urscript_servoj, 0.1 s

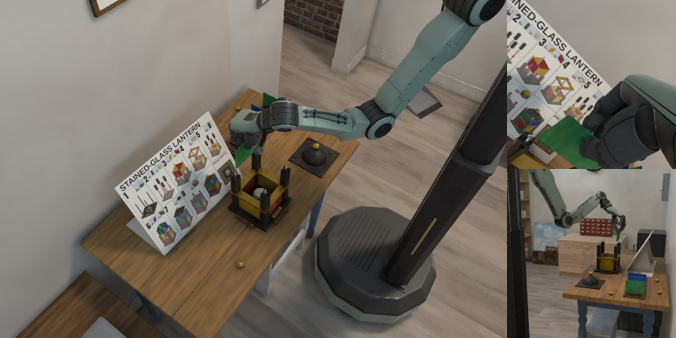R joints -58 23 97 -39 -100 44, 493 413 295, 7 -14 -99, 100 -4 7, 0, tips 20 48 148, 30 65 150, 8 65 149, -14 51 68. Torso joints 822. Base. Camera -16 1113 1285, 34 -51 -79, -82 -57 1
servoj([-1.0044, 0.4057, 1.6886, -0.6861, -1.7391, 0.7595])
rq_move(255)
set_thumb([0.020, 0.048, 0.148])
set_index([0.030, 0.065, 0.150])
set_middle([0.008, 0.065, 0.149])
set_ring([-0.014, 0.051, 0.068])
set_torso([0.822])
set_base([0.000, 0.000, 0.0000])

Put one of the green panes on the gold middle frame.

servoj([-1.0050, 0.3960, 1.6978, -0.6851, -1.7271, 0.7581])
set_thumb([0.022, 0.066, 0.141])
set_index([0.029, 0.056, 0.147])
set_middle([0.007, 0.057, 0.146])
set_base([0.000, 0.000, -0.0001])
